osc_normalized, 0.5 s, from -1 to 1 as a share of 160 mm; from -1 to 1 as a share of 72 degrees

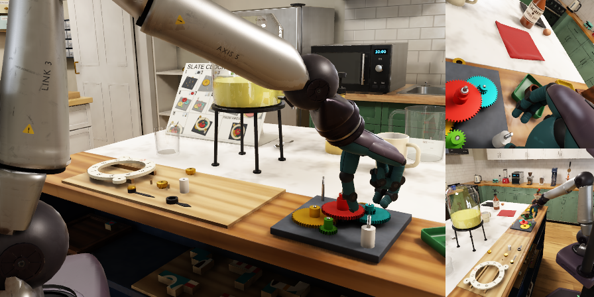R 577 37 94, 4 4 -100, 100 6 4, 36, tips 15 21 124, 24 72 126, 6 72 125, -10 40 61, -22 39 55. Base. Camera 187 -543 359, 24 94 -25, 97 -26 -3

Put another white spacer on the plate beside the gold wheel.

[-0.320, 0.518, 0.113, -0.005, -0.008, 0.158, 0.26, 0.000, 0.000, 0.000, 0.000, 0.000, 0.000, 0.000, 0.000, 0.000, 0.001, -0.002, 0.017, 0.006, -0.001, 0.008, 0.000, 0.000, 0.000]
